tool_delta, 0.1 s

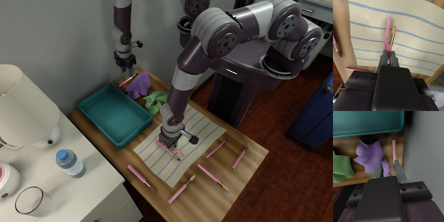R -214 690 765, -9 99 9, -79 -13 60, 34. L 9 738 375, 1 100 0, 68 -1 73, 10. Base. Camera 790, -2 80 60, 100 2 0

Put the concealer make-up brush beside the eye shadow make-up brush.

R498523529499500509500 L510500510500500500497 B500500500
